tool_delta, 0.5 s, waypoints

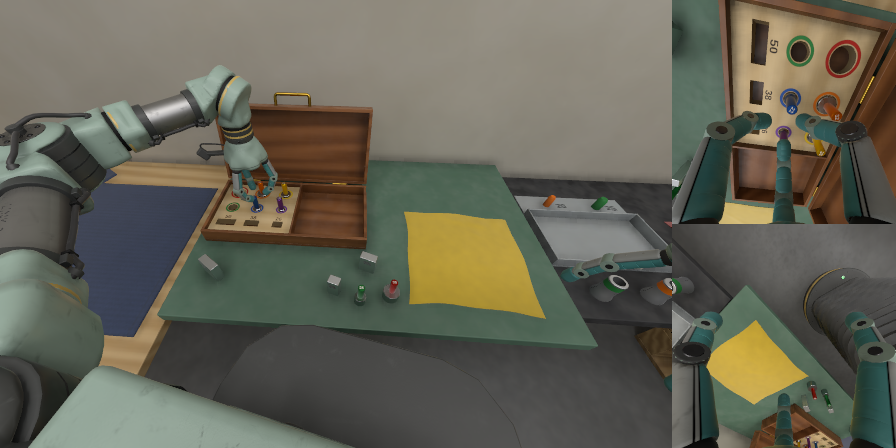R 400 330 137, 0 100 0, -96 0 -26, 142, tips 0 -82 147, 71 41 147, -71 41 147. L -204 437 504, 0 100 0, -58 0 81, 31, tips 0 24 146, 21 -12 146, -20 -11 146. Base. Head 15 48. Camera 1387, 0 75 67, 100 0 0

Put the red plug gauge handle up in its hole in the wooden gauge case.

R500499500500500500500 L438302483500500500504t500502500i501499501m497498500 B500500500 E499500
